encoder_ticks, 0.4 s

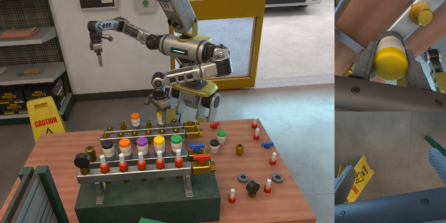R joints 17 103 0 109 -72 102 -121, 318 -440 1099, 0 0 -100, 65 76 0, 110. L joints 105 31 -109 91 -77 79 36, 476 133 970, 0 0 -100, -36 -93 0, 40. Torso joints 414. Base. Camera 1384 872 1759, -67 -51 -54, -58 81 -5
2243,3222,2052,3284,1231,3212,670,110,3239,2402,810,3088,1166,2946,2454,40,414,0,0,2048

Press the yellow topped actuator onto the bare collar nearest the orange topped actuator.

2244,3223,2053,3283,1233,3214,670,110,3245,2405,813,3095,1170,2954,2458,30,413,0,0,2048
